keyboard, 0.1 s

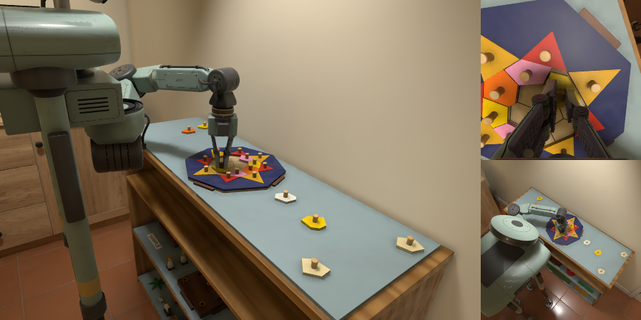R -39 406 891, 0 100 0, -100 0 -10, 11. Base. Camera 457, 2 41 91, 100 -5 0

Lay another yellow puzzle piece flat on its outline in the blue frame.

> d1 f1 s1 x11
